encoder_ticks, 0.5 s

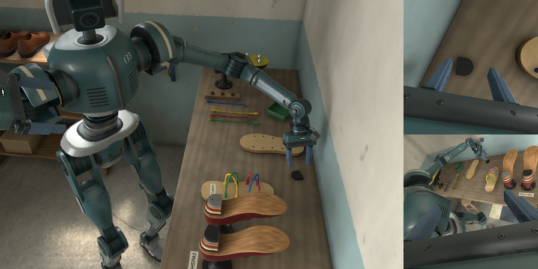R joints 74 82 -25 111 -32 86 -7, 306 -251 1344, 13 86 -50, 89 -32 -33, 110. L joints 51 56 -57 61 -96 63 -37, 559 457 862, 30 -19 -94, -55 -83 -1, 62. Torso joints 449. Base. Camera 987 -456 1809, -55 53 -65, 69 72 0
2894,2980,1761,3312,1683,3031,1964,110,2631,2686,1405,2740,956,2765,1624,62,449,0,0,2048

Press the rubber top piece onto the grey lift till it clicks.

2894,2980,1761,3312,1683,3031,1964,110,2610,2672,1413,2697,971,2727,1616,62,449,0,0,2048
